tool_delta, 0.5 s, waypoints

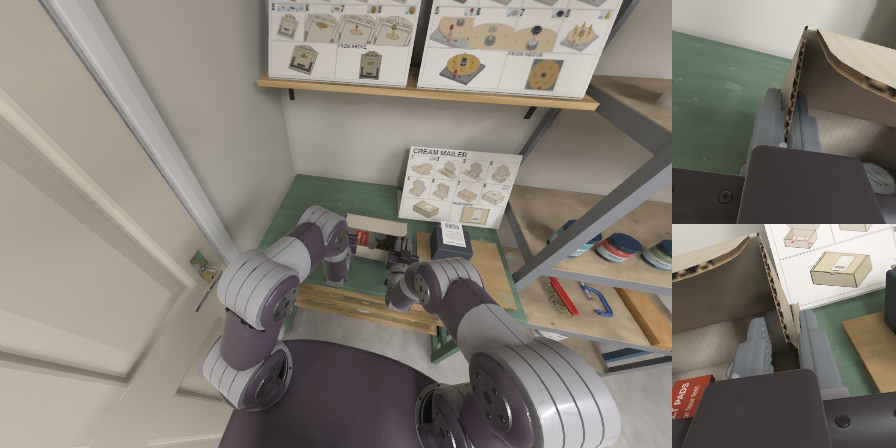R 235 624 476, 26 4 96, 96 6 -26, 24. L 43 621 556, 19 2 98, 98 -5 -19, 6. Base. Camera 734, 0 75 66, 100 0 0

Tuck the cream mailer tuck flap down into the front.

R552476416520470485505 L496500500500498500498 B501499500
